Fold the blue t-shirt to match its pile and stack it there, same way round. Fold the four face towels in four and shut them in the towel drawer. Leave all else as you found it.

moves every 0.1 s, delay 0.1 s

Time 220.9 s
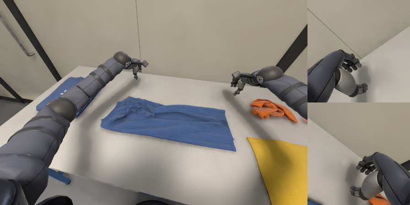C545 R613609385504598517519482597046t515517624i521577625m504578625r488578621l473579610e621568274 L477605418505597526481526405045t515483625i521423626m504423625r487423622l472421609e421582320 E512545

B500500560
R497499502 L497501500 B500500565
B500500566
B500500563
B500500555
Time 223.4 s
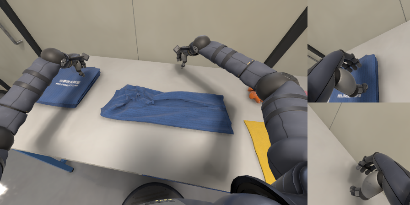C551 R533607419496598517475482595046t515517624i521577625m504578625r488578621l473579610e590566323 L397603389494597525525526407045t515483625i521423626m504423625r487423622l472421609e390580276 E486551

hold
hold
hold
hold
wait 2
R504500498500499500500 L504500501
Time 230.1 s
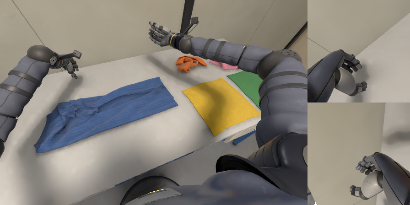C552 R501565422419462544506570572044t515518624i521576625m504577625r488577621l473579610e593558327 L400604379495599516529517406036t515479624i521428625m504428625r487427622l472425609e392579272 E480552

R518508508465527539500e492505504
R519512505463529539500e490502505
R520520503462529538500e489504505
R518529501463528537500
R515536497463527535500
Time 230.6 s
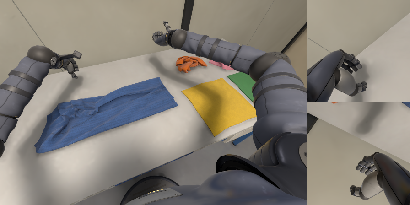C552 R515572429485475596465592518044t515518624i521576625m504577625r488577621l473579610e589560329 L400604380495599516529517406036t515479624i521428625m504428625r487427622l472425609e392579272 E480552

R509537492464525534500
R503536486465524532500
R497532481465523529500
R492527477466521526500e489502504
R488522475468519524500
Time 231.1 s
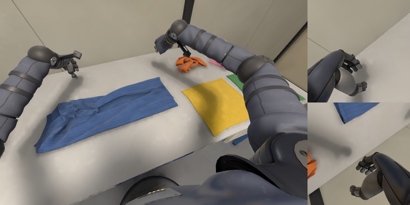C552 R520594423526547584418556494044t515518624i521576625m504577625r488577621l473579610e582564332 L400604379495599516529517406036t515479624i521428625m504428625r487427622l472425609e392579272 E480552

R485515474470517522500
R484511473472514519500
R484506475474512516500
R485503477476510514500
R487500480479509512500
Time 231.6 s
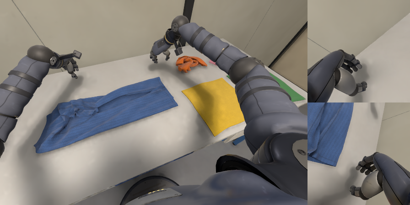C552 R512604407517592536402518501044t515518624i521576625m504577625r488577621l473579610e577567333 L400604379495599516529517406036t515479624i521428625m504428625r487427622l472425609e392579272 E480552

R488498483482507510500
R490497486485505508500
R493497489489504506500
R495497493492503504500e499498500
R497498496495501502500
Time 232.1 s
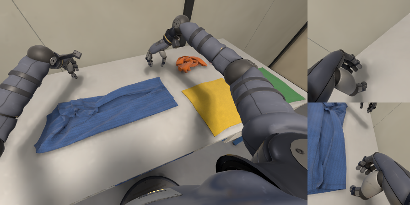C552 R505604397502600504401502510044t515518624i521576625m504577625r488577621l473579610e574569333 L400604379495599516529517406036t515479624i521428625m504428625r487427622l472425609e392579272 E480552

hold
hold
hold
E503500
E519500
E545500
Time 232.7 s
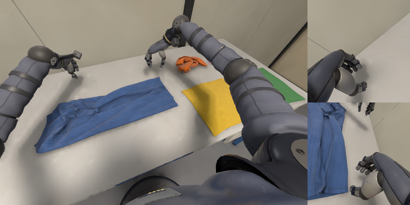C552 R505603395500600500401500511044t515518624i521576625m504577625r488577621l473579610e574568333 L400604380495599516528517406036t515479624i521428625m504428625r487427622l472425609e392579272 E480552

E569500
E574500
E557500
hold
hold
